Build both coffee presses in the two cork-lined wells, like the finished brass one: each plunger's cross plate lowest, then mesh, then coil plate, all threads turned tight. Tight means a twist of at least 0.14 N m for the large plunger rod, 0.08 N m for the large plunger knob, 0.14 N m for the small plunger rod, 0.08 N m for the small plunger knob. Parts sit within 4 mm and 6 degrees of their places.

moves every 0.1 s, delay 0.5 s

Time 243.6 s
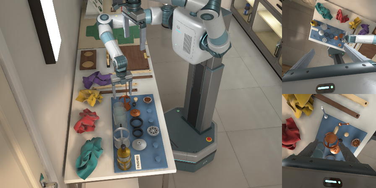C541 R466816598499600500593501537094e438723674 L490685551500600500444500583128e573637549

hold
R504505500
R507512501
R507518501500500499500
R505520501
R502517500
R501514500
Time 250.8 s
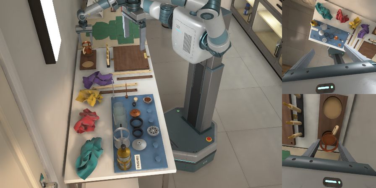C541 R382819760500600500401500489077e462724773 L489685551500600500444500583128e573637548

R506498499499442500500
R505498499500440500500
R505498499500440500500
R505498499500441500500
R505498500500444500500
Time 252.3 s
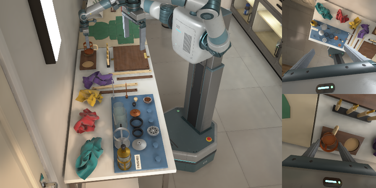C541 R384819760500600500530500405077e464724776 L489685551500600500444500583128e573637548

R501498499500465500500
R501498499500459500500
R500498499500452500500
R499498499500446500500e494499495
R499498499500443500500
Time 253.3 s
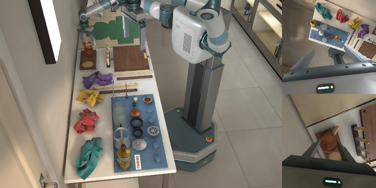C541 R384819760500600500597500477077e464725775 L489685551500600500444500583128e573637548

R501498499500485500500
hold
hold
hold
hold
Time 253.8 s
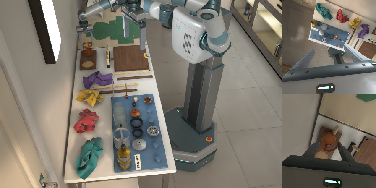C541 R383819759500600500593500537077e463725774 L489685551500600500444500583128e573637548

R503505498505500503500
R504511497510500505500
R504513496510499505500
R503508497
R503503497
R503500497500500500500
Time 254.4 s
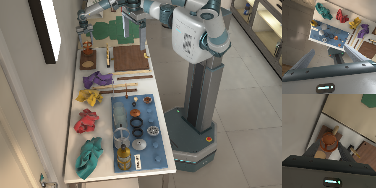C541 R383819759500600500590500543077e463725774 L489685551500600500444500583128e573637548

R503500499497500499500
R501500501495500498500
R500501504493500496500
R499502505493500496500
R499501504495500497500
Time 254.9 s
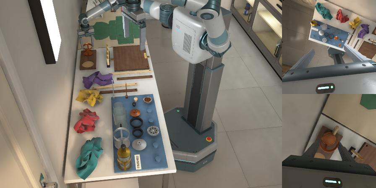C541 R384823758496599509590500544077e463725775 L489685551500600500444500583128e573637548

R500500503497500499500
hold
hold
hold
R501499500
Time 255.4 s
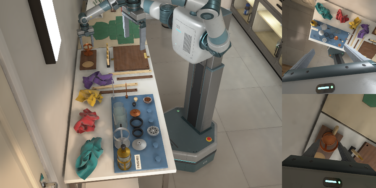C541 R383824759500600502590499544077e462726773 L489685551500600500444500583128e573637548

R501498500500500500513
hold
hold
hold
R501496499
R501486499
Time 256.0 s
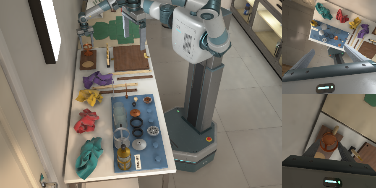C541 R383824759500600500590500544078e462726773 L489685551500600500444500583128e573637548

R502475498500500501493
R506466489
R512462477
R519465459500500500500e506489507 Le495501501
R524470446
R527477437
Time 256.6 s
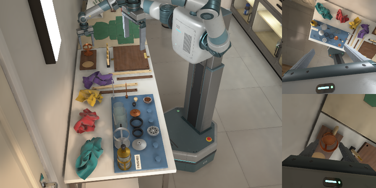C541 R383824759501600500590499544090e462726773 L489685551500600500444500583128e573637548

R529482434
R530486432
R531488432
R531490431
R531491431
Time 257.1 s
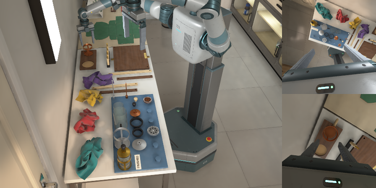C541 R387811749499600500590500544083e466723777 L489685551500600500444500583128e573637548

R531492430e480493476
R531491430e477490472
R531492431e476492470
R531492431e474492465
R531492431
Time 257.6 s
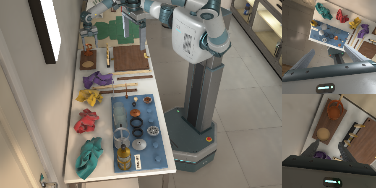C541 R400805720499600501590500543083e463721774 L489685551500600500444500583128e573637548

R531492431
R531492431
R531492431e473493450
R531492431e474490446
R531492431
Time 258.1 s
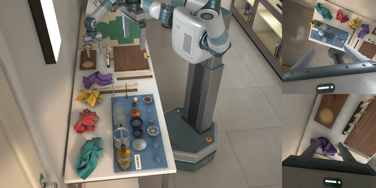C541 R411802693500600501590500543083e454718763 L489685551500600500444500583128e573636548

R531492431
R531491431
R531491431
R531492431e485492434
R531492431
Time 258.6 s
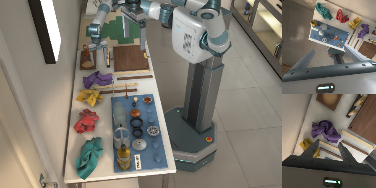C541 R423800666500600501590500543083e444714744 L489685551500600500444500583128e573637548

R531492430
R531493430
R531495430
R531497431e502500428
R531499431e506500427
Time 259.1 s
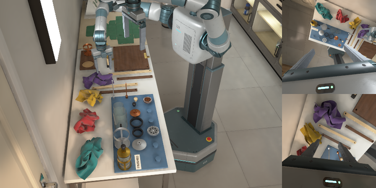C541 R434797638500600500590500543083e437711719 L489685551500600500444500583128e573637549

R530502431e510502426
R530506432e513507428
R529513434e516512430
R528520438
R524527448
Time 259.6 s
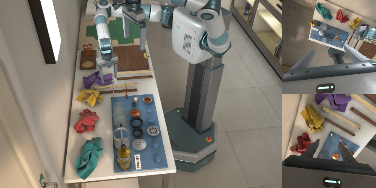C541 R445795614500600501590500544083e435711696 L489685551500600500444500583128e573637549

R518531461
R511530477
R506524488
R502515496
R501507499
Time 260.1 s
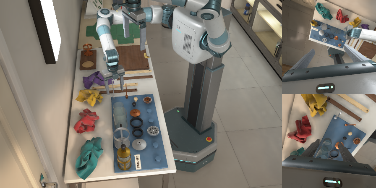C541 R456799587500600501590499543083e440713668 L490685550500600500444500583128e573636549

hold
hold
hold
hold
hold
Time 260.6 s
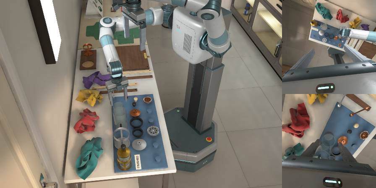C541 R461809576500600500590500544083e445720657 L490685550500600500444500583128e573636549

R500499502
R500499503
hold
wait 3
R500508500
R500516500
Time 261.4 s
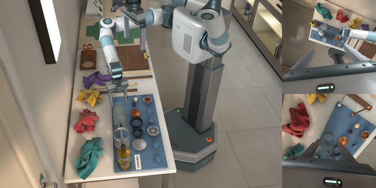C541 R461810576500600500590500544083e444721657 L490685550500600500444500583128e573636549

R501522501
R501522501
R501519501
R500516501
R500510501
hold
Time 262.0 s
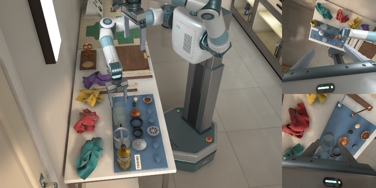C541 R461812577500600500590500544083e444722657 L490685550500600500444500583128e573636549

hold
R501499501500500500479
R501499501
hold
hold
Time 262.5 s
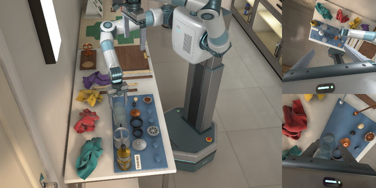C541 R460820577500600500590500543083e445727656 L490685550500600500444500583128e573636549

R501497500
R501487501500500500493
R500473501500500500504
R499454504
R498440508e496462510
R495431514
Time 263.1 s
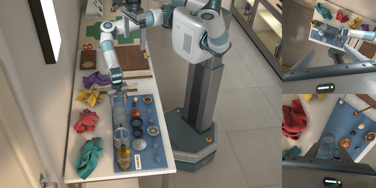C541 R460820577500600500590500543068e445727656 L490685550500600500444500583128e573636549

R493428521
R488432531
R485437539
R481446549
R478455556
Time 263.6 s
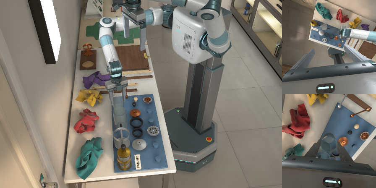C541 R460804578500600500590500544068e443716659 L490685550500600500444500583128e573636548

R475466562
R474475566
R473484568e494495568
R472491569e497499569
R472497570e500502569
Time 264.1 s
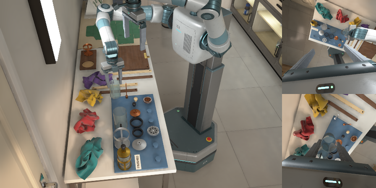C541 R454782591500600500590500544068e440704672 L490685550500600500444500583128e573636548

R472501570
R472504570
R472505570
R473506570
R473506570e515511563
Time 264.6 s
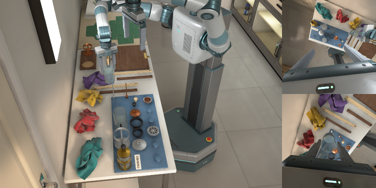C541 R443774617500600500590500544068e437700699 L489685551500600500444500583128e573636548

R473506569
R473506569
R472506569
R472506569
R473506570
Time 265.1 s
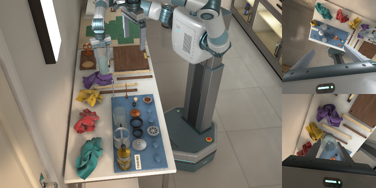C541 R431777647500600500590500544068e440705732 L489685551500600500444500583128e573637549

R473505570e524511543
R473505569
R473505569
R473506569
R473506570
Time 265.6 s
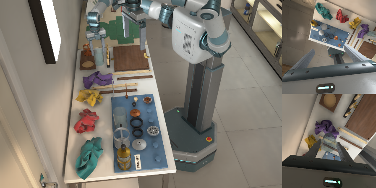C541 R419780675501600500590500544068e449711754 L489685551500600500444500583128e573637549

R472506570
R472506569
R472506569
R473507569
R473508569
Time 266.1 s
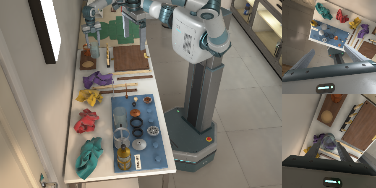C541 R409782699501600500590500544068e457714767 L489685551500600500444500583128e573637548

R473509569
R473511568
R474514566
R477516558
R481518549
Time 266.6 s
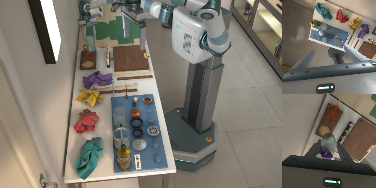C541 R396786729501600500590499544068e466719778 L489685551500600500444500583128e573637548

R487517534e494499494 Le496502501
R492515521
R496509510
hold
hold
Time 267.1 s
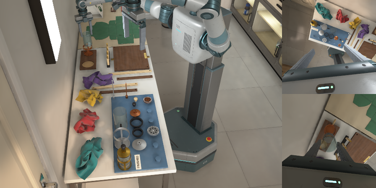C541 R385792754501600499590500543068e467721779 L489685551500600500444500583128e573637548

hold
hold
hold
R502498499
R503497498
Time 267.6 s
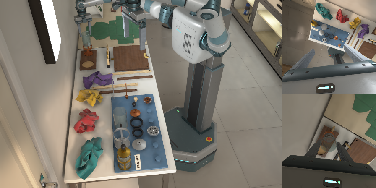C541 R383797760500600500590500544068e466720778 L489685551500600500444500583128e573637548

R503497497
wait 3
R502503500
R502507501
R502511501
R501510500
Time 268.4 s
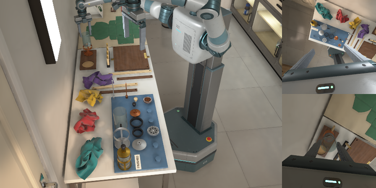C541 R383797759500600500590500543068e466720778 L489685551500600500444500583128e573637548

R501507500
hold
hold
hold
hold
R502507500
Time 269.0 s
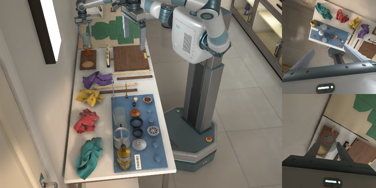C541 R383800759500600500590500544068e466721778 L489685551500600500444500583128e573637548

R501517500
R501528500
R501533500
R502533499
R502530500
R502523500
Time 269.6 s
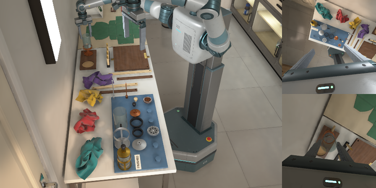C541 R383802760500600500590500543068e466722777 L489685551500600500444500583128e573637548

R502517500500500501511
R501510500
R502504499
hold
R501497499
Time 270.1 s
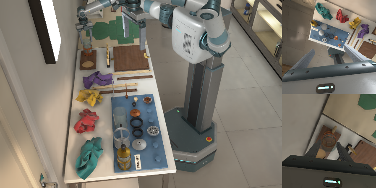C541 R383814760500600500590500543068e464724776 L489685551500600500444500583128e573637548

R501487500
R502476499
R505465495500498500500
R509460488500495500460
R519462473500490500460
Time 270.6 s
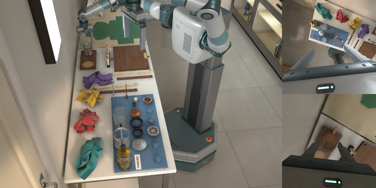C541 R383819760500600500590500543079e464725775 L489685551500600500444500583128e573637548

R528468459500484500460
R535476447500480500500
R539482441500477499500
R540488439500476499500
R541491438500475499500
